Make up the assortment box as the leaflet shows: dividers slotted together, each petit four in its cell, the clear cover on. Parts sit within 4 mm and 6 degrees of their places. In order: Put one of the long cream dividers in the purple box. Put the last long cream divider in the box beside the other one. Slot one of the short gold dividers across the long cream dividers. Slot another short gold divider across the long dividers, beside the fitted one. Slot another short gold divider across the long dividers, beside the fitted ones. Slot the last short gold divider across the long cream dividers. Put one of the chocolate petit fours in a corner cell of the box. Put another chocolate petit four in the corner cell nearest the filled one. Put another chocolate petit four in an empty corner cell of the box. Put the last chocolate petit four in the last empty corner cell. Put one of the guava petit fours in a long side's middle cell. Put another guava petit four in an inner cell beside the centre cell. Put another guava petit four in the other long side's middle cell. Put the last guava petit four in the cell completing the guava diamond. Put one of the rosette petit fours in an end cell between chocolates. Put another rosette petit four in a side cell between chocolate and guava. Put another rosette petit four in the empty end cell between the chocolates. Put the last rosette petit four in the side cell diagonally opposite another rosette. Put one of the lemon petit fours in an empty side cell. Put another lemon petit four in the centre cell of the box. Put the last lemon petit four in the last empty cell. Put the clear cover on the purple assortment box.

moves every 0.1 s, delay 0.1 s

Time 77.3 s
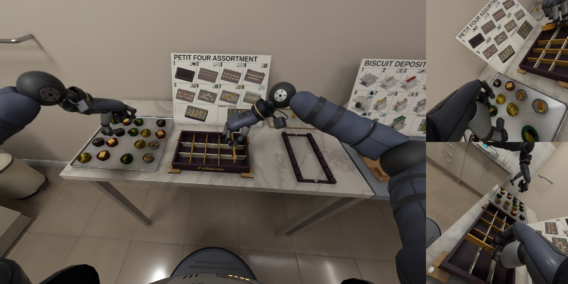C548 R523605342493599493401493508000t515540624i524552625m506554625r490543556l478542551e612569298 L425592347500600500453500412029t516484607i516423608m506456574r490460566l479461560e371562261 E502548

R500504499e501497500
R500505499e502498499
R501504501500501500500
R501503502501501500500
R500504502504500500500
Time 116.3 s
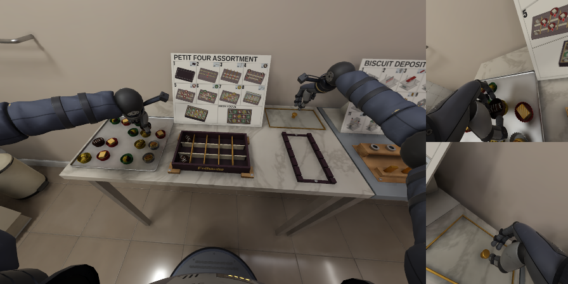C548 R604603401500600500505500600014t515532624i524562625m507561625r490540566l479539559e615559297 L439607365498600505546505411024t517480606i517426607m506455564r490458557l478458552e388547291 E502548

L549499493501519500500e514499514
L549501493501518500500e517500516
L549500493502518500500e518500516
L549500493502519500500e518498515
L549500493502519500500
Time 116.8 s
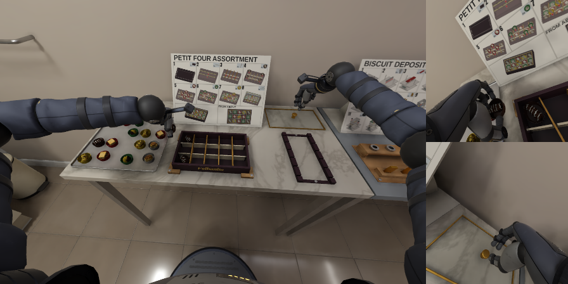C548 R604604401500600500505500600014t515532624i524562625m507561625r490540566l479539559e615559297 L465608362499600508513508401024t517480606i517426607m506455564r490458557l478458552e396547300 E502548

L549499494502519500500
L549499494502518500500
L549500493501518499500e523501515
L549499493501519499500e524498514
L548499493502519499500e524500513
